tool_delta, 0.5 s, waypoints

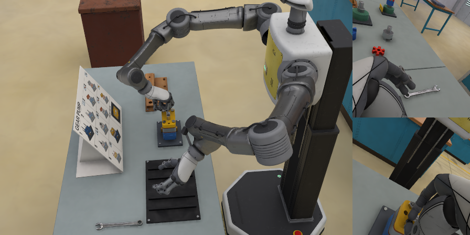R -95 1163 1364, 2 100 6, 100 -1 -4, 0, tips 18 39 122, 19 62 124, 7 47 71, -11 45 64. L -97 1122 950, -78 59 23, 13 -21 97, 68, tips 12 -9 134, 26 -93 135, 7 -93 135, -11 -44 71. Base. Camera 1279, -2 66 75, 100 3 0

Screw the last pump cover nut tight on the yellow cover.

R501500498501500482501t500499500i500502500m500500501r500500501 L501501500500500500501t500500500i500500500m500499500r500500499 B500500500
